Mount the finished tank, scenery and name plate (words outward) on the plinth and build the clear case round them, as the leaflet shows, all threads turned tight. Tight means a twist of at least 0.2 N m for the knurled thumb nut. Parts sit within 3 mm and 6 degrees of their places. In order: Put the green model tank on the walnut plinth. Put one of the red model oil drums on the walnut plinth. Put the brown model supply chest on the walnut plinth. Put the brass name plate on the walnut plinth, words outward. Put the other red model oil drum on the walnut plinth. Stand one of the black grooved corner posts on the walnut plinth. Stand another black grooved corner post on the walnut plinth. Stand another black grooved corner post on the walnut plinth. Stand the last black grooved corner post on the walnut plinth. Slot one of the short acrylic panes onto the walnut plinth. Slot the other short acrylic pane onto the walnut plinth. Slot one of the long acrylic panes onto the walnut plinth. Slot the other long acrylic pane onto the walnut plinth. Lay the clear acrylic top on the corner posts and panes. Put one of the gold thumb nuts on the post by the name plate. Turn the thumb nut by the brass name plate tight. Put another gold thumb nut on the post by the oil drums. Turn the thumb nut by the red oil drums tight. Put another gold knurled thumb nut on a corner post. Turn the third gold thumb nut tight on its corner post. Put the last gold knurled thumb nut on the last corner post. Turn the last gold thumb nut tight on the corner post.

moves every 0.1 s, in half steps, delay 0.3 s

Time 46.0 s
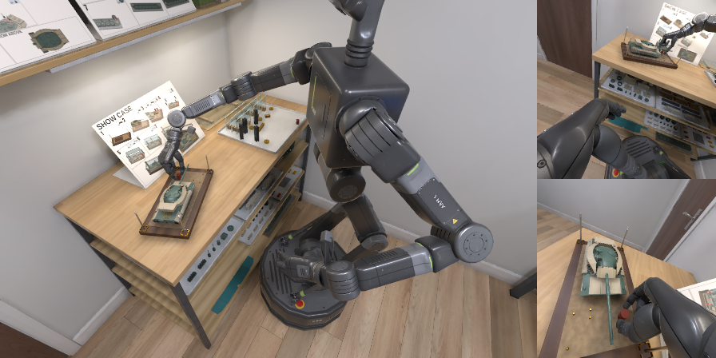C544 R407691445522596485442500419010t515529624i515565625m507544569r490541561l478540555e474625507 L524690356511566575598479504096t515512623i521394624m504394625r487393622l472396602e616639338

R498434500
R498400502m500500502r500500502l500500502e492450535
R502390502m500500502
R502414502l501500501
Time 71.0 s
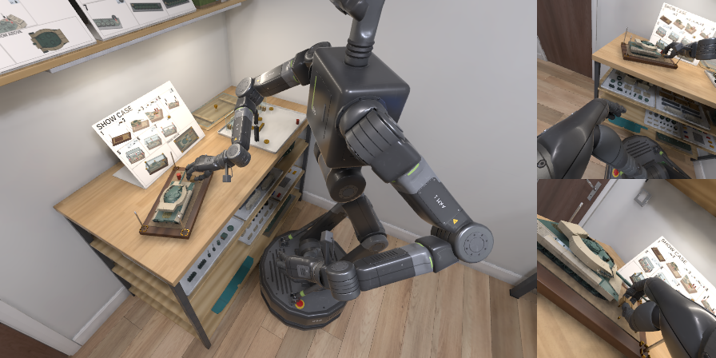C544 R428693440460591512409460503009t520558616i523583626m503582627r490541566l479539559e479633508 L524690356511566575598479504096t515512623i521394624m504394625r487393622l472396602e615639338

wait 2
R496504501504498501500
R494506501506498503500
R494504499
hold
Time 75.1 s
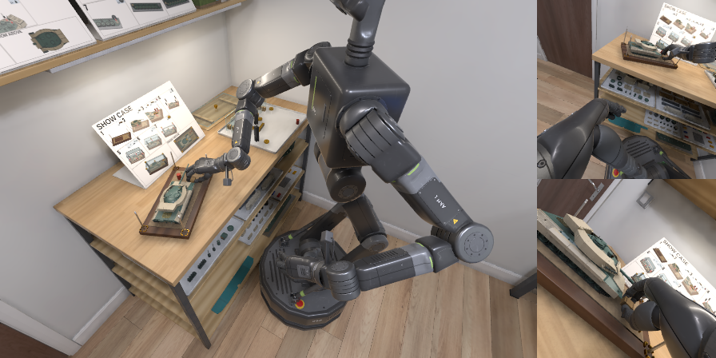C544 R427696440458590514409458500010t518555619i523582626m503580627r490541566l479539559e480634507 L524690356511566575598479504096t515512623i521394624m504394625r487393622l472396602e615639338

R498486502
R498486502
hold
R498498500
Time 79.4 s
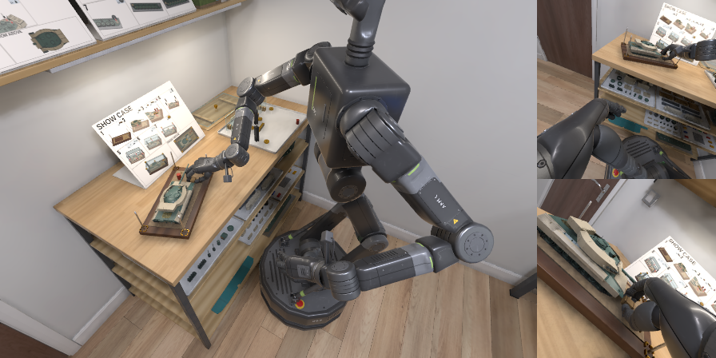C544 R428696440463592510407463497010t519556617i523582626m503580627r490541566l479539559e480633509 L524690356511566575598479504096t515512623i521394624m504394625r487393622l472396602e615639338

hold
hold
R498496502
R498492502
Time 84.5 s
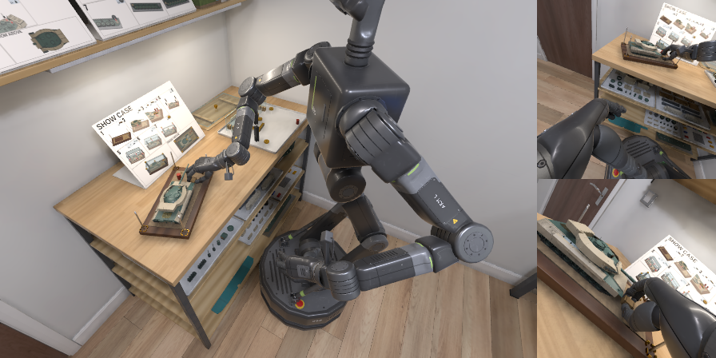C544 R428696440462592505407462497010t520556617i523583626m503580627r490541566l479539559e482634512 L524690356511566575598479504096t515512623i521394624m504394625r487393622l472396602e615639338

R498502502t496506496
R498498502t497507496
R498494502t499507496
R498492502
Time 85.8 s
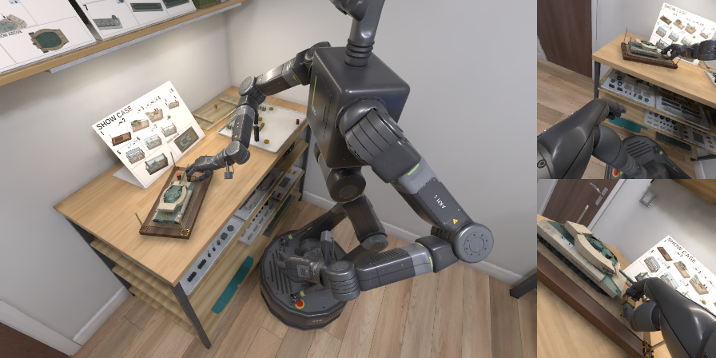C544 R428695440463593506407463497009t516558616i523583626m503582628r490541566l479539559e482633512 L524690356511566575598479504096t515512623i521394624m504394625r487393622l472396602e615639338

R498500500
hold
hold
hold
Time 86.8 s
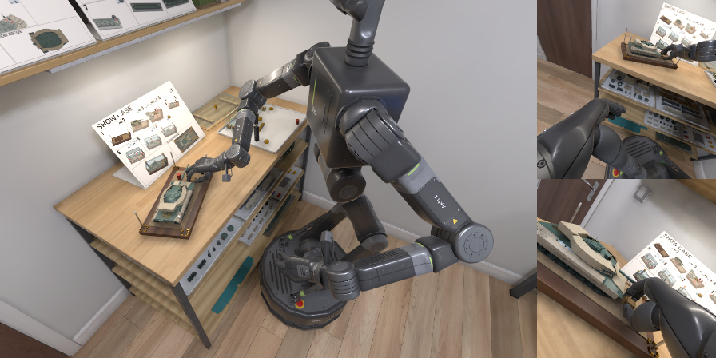C544 R428696439462592506408461505009t516558616i523583626m503582628r490541566l479539559e482636509 L524690356511566575598479504096t515512623i521394624m504394625r487393622l472396602e615639338

hold
hold
R498500502
hold
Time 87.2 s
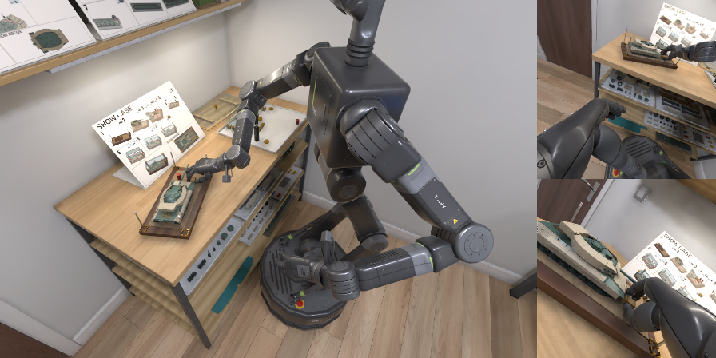C544 R428697439462592506408461505009t516558616i523583626m503582627r490541566l479539559e482636509 L524690356511566575598479504096t515512623i521394624m504394625r487393622l472396602e615639338

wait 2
R498500500
R498502498
R500502498
R502504500
R500504502
R501502504500500498500
R499502506
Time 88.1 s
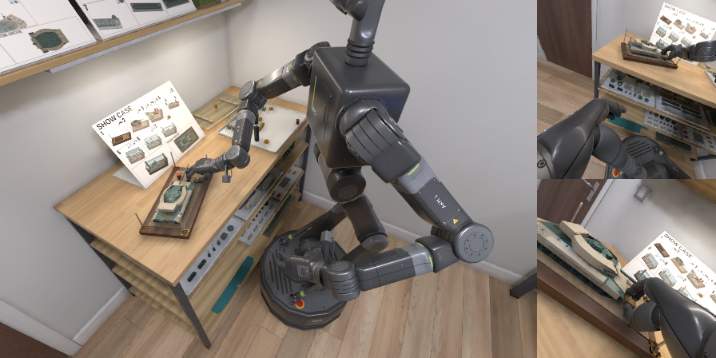C544 R428697439462592506408461505009t516558616i523583626m503582627r490541566l479539559e482636509 L524690356511566575598479504096t515512623i521394624m504394625r487393622l472396602e615639338

R497504506
R495504505
R494502503
R494502501
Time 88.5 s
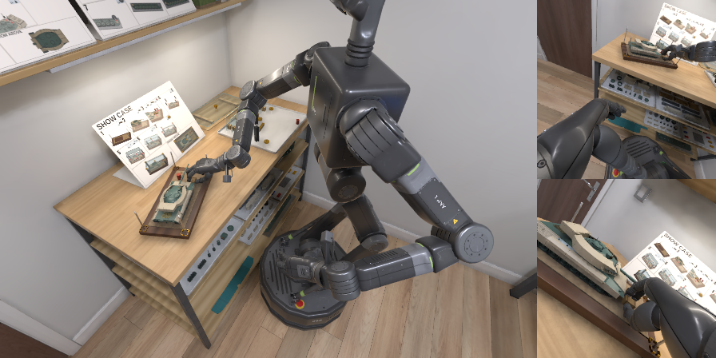C544 R429697439462592506408462505009t516558616i523583626m503582627r490541566l479539559e483636509 L524690356511566575598479504096t515512623i521394624m504394625r487393622l472396602e615639338

R496502499
R498504496
R500504498
R500502500
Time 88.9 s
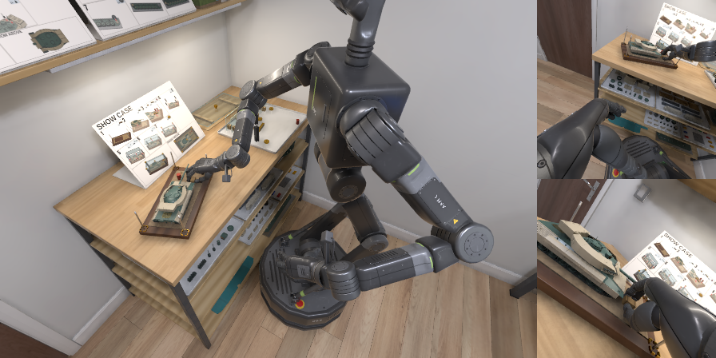C544 R428697439462592506408462505009t516558616i523583626m503582627r490541566l479539559e483636509 L524690356511566575598479504096t515512623i521394624m504394625r487393622l472396602e615639338

R501502504
hold
hold
hold
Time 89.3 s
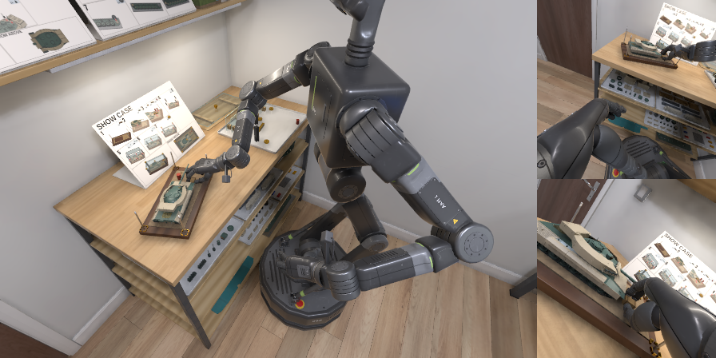C544 R428697438462592506408462505009t516558616i523583626m503582627r490541566l479539559e483637509 L524690356511566575598479504096t515512623i521394624m504394625r487393622l472396602e615639338

R498496502
R498492502
hold
hold
hold
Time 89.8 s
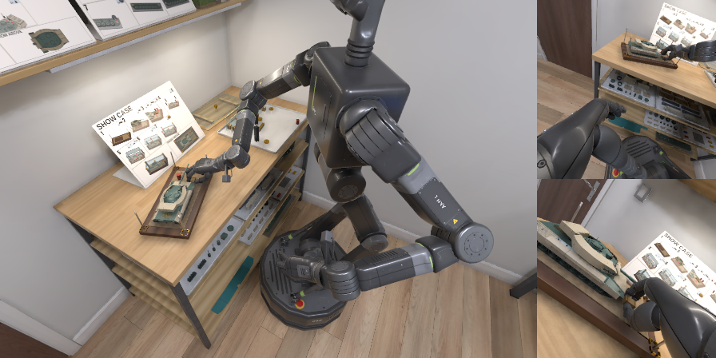C544 R428697439462592506408462505009t516558616i523583626m503582627r490541566l479539559e483637509 L524690356511566575598479504096t515512623i521394624m504394625r487393622l472396602e615639338

R498498502498502500500
R497498504496502501500
R497498504496502501500
hold
R498500502
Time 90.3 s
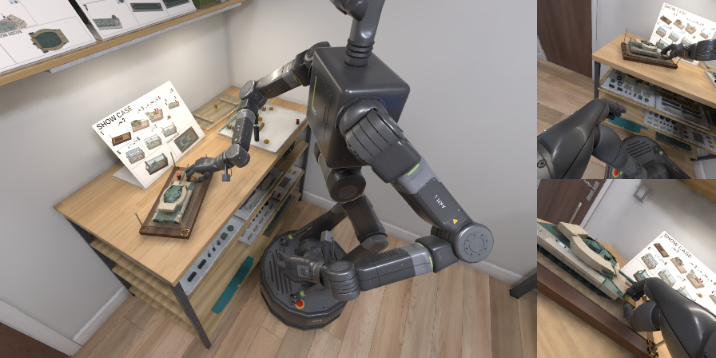C544 R428696439462592505408462506009t516558616i523583626m503582627r490541566l479539559e483636510 L524690356511566575598479504096t515512623i521394624m504394625r487393622l472396602e615639338

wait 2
R500502500
R500504500
R498508500
R498508502
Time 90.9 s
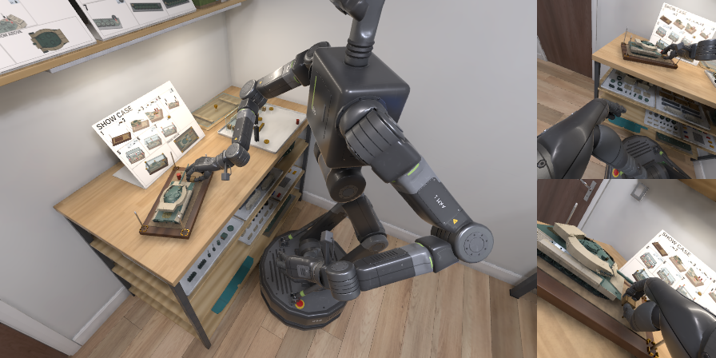C544 R428695440462592504408462507009t516558616i523583626m503582627r490541566l479539559e483636510 L524690356511566575598479504096t515512623i521394624m504394625r487393622l472396602e615639338

R498508502
R500508502
R498498500
R498498500
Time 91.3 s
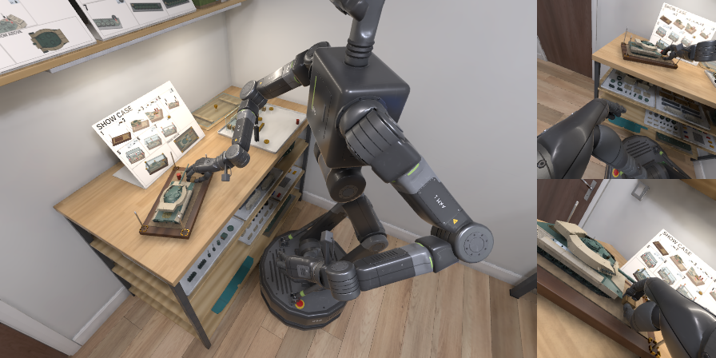C544 R428697439462592504408462507009t516558616i523583626m503582627r490541566l479539559e483637510 L524690356511566575598479504096t515512623i521394624m504394625r487393622l472396602e615639338

hold
hold
hold
hold
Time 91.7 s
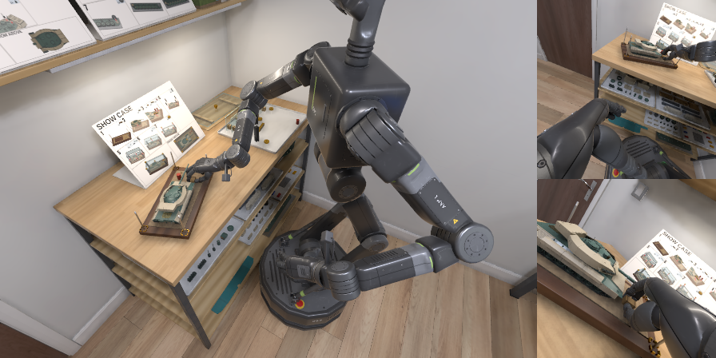C544 R428697439462592504408462507009t516558616i523583626m503583627r490541566l479539559e483637510 L524690356511566575598479504096t515512623i521394624m504394625r487393622l472396602e615639338

hold
R498502500
R500502498
R502504500
hold
R501504504
R499504506
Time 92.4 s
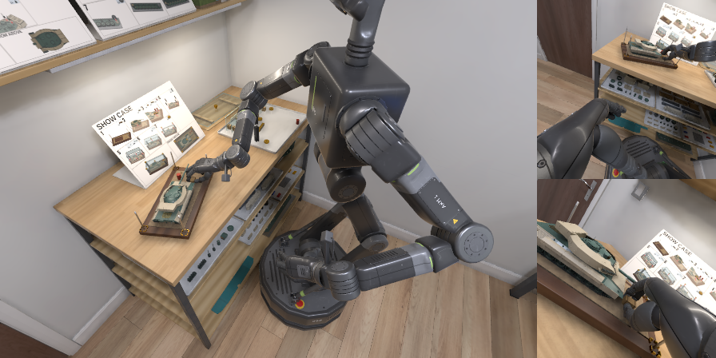C544 R428697439462592504408462507009t516559616i523583626m503583627r490541566l479539559e483637510 L524690356511566575598479504096t515512623i521394624m504394625r487393622l472396602e615639338

R497504506
hold
R494502503
hold
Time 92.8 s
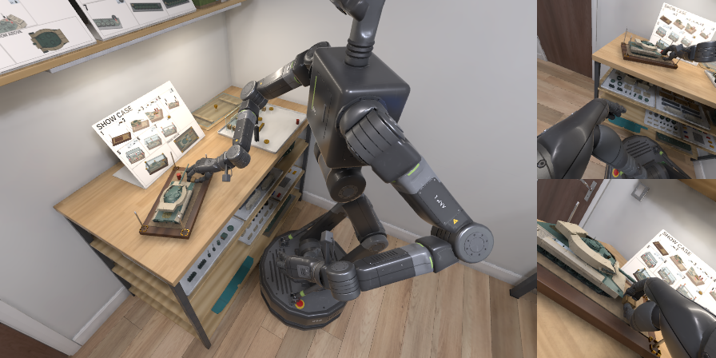C544 R428697439461592504408461507009t516559616i523583626m503583627r490541566l479539559e484637510 L524690356511566575598479504096t515512623i521394624m504394625r487393622l472396602e615639338

R496504501
R498504498
hold
hold
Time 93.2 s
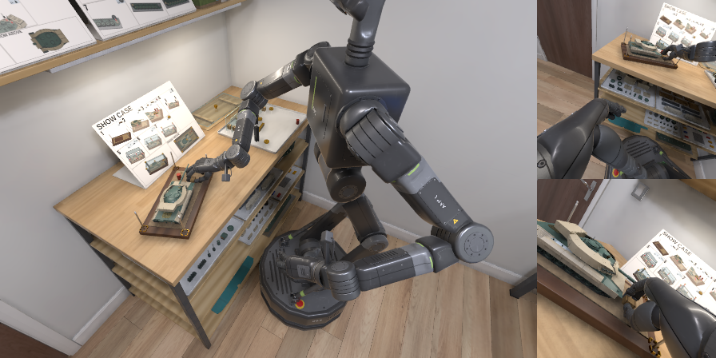C544 R428697440462592504408461507009t516559616i523583626m503583627r490541566l479539559e484637510 L524690356511566575598479504096t515512623i521394624m504394625r487393622l472396602e615639338

R500502502
R501502504
hold
hold
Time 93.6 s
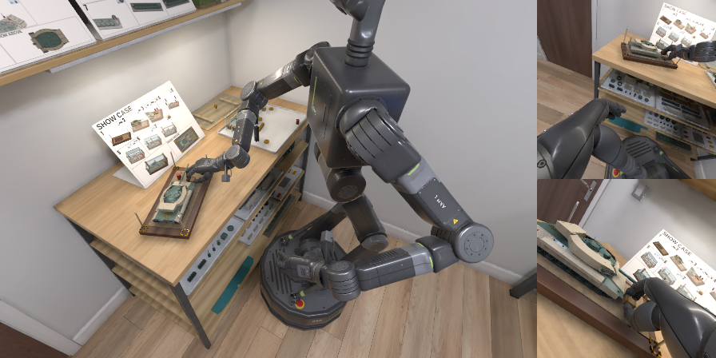C544 R428697439461592504408461507009t516559616i523583626m503583627r490541566l479539559e483637510 L524690356511566575598479504096t515512623i521394624m504394625r487393622l472396602e615639338

hold
R498500502
R498498502
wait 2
R496498502498500498500
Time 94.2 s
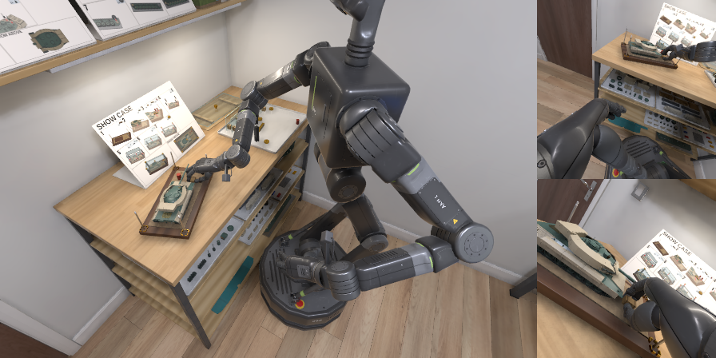C544 R428697439462592504408462507009t516559616i523583626m503583627r490541566l479539559e484637510 L524690356511566575598479504096t515512623i521394624m504394625r487393622l472396602e615639338

R494496503496500499500
hold
R496498502
R498500502498500500500
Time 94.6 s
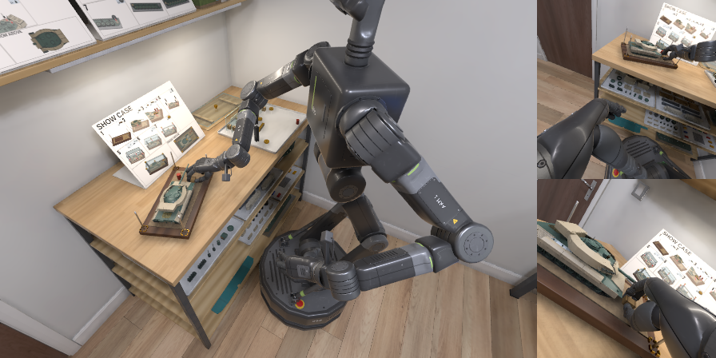C544 R428697440462593504408462507009t516558616i523583626m503583627r490541566l479539559e484637511 L524690356511566575598479504096t515512623i521394624m504394625r487393622l472396602e615639338

hold
hold
hold
R498504502
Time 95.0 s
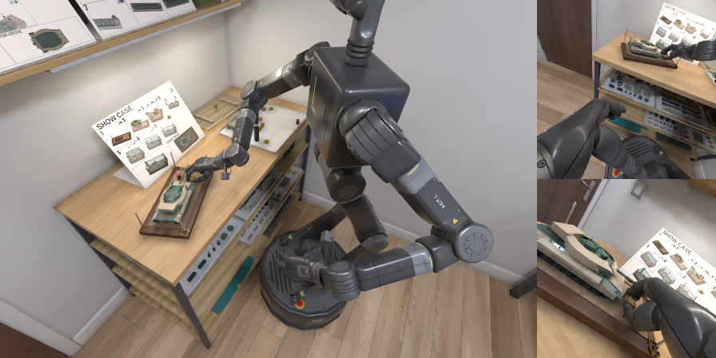C544 R428696440462593502408462508009t516558616i523583626m503583627r490541566l479539559e484637511 L524690356511566575598479504096t515512623i521394624m504394625r487393622l472396602e615639338

R498506502
R498506500
R498504500
R498500502
Rt505499500
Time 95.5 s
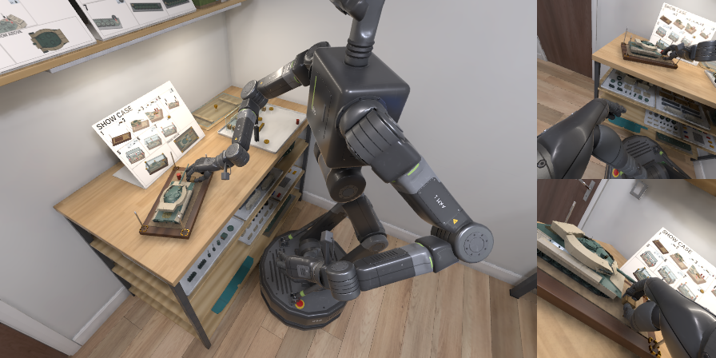C544 R428697440462593502408462508009t516558616i523583626m503583627r490541566l479539559e484637511 L524690356511566575598479504096t515512623i521394624m504394625r487393622l472396602e615639338

R498500500t508499500
R498500500t508499500
Rt507501500
Rt503504499
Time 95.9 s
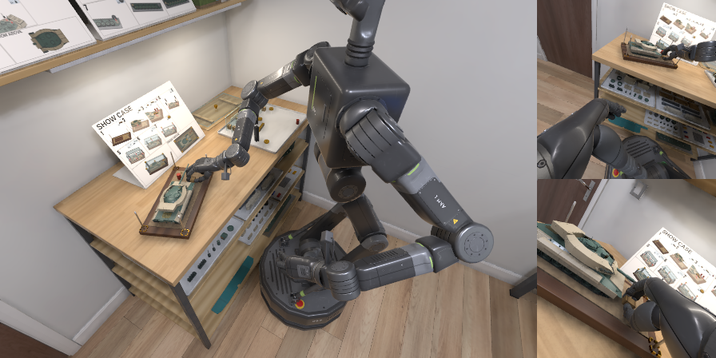C544 R428697440462593502408462508010t517558616i523583626m503582627r490541566l479539559e484637511 L524690356511566575598479504096t515512623i521394624m504394625r487393622l472396602e615639338

Rt499506497i500504500m500504500
Rt494507496i500506500m500506500
Rt491508495i500507500m500507500
Rt490506495
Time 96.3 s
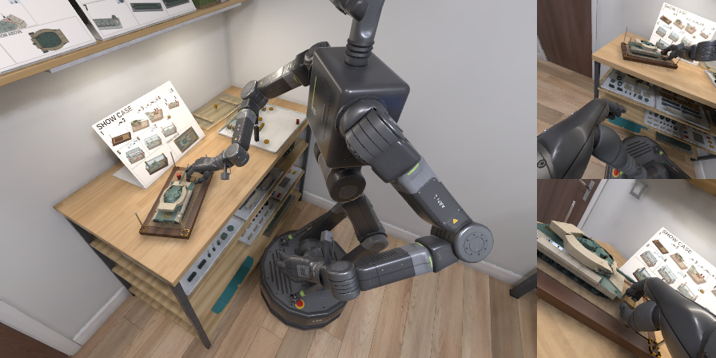C544 R427697440462593502408462508010t524556617i523582626m503581627r490541566l479539559e484637511 L524690356511566575598479504096t515512623i521394624m504394625r487393622l472396602e615639338

Rt492503497i501499500m500499500
Rt496499499i501494500m500496500
hold
hold
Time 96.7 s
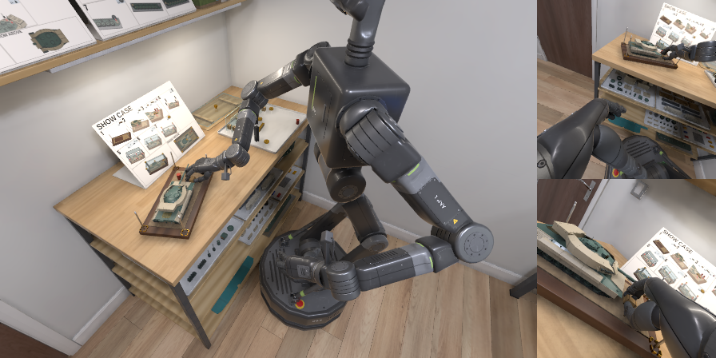C544 R428697440462593502408462508012t516562613i523591626m503588627r490541566l479539559e484637511 L524690356511566575598479504096t515512623i521394624m504394625r487393622l472396602e615639338

hold
hold
Rt509497504i497492500m501495499
Rt511497504i497491500m501491499
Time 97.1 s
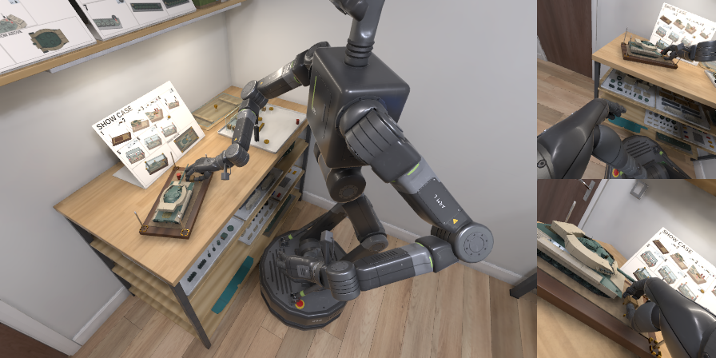C544 R428697440462593502408462508011t512560613i524586626m503586628r490541566l479539559e484637511 L524690356511566575598479504096t515512623i521394624m504394625r487393622l472396602e615639338

Rt512498504i498493500
Rt512501501
Rt509503499
Rt503504497m500496499
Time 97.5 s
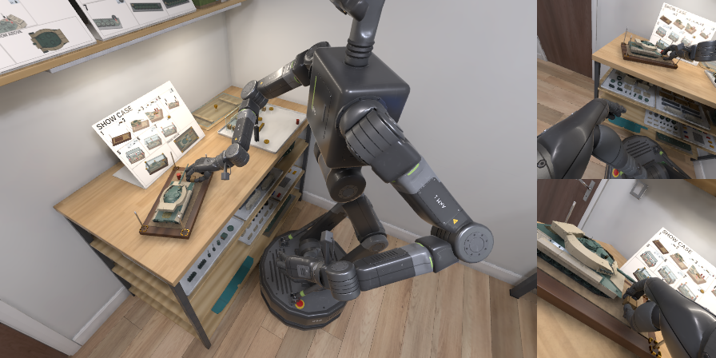C544 R427697440462593502408462508010t519556617i522583626m504581627r490541566l479539559e484637511 L524690356511566575598479504096t515512623i521394624m504394625r487393622l472396602e615639338

Rt493501499
hold
hold
Rt491502498
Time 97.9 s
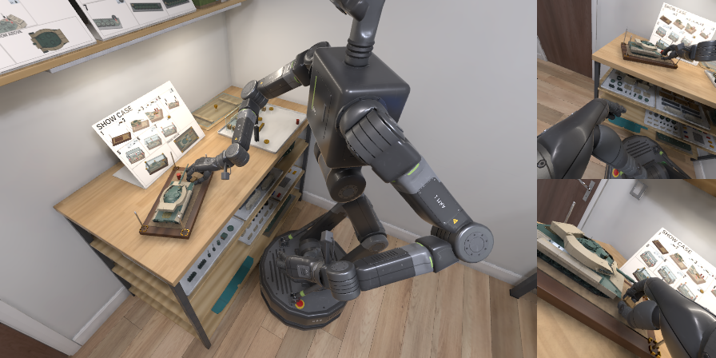C544 R428697440462593502408462508008t528557618i522583626m504578627r490541566l479539559e484637511 L524690356511566575598479504096t515512623i521394624m504394625r487393622l472396602e615639338

Rt489503496
Rt489503496
Rt490505495i500497500
R498498502t494506496i500496500
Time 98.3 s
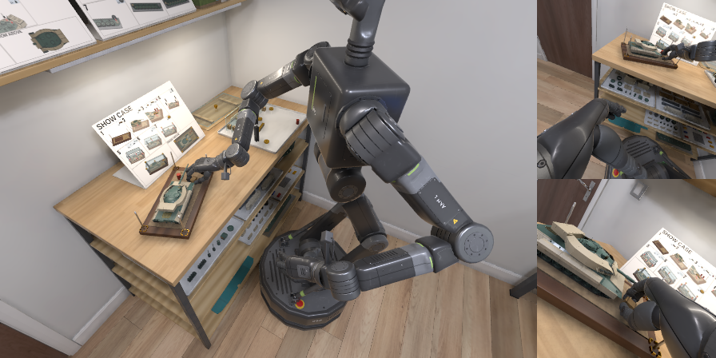C544 R428697440462593502408462508008t523556617i521582626m503578626r490541566l479539559e484637511 L524690356511566575598479504096t515512623i521394624m504394625r487393622l472396602e615639338

R498492500t500506498i499497500
R498486500
R500482500
R500484500
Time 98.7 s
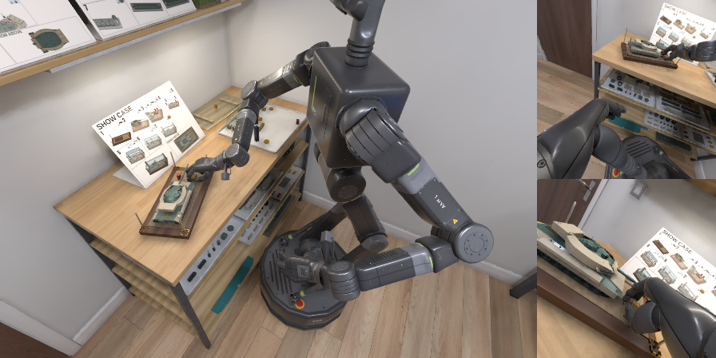C544 R428697440462593502408462508007t512558614i521579626m503581627r490541566l479539559e484637511 L524690356511566575598479504096t515512623i521394624m504394625r487393622l472396602e615639338

R500490500
hold
hold
hold
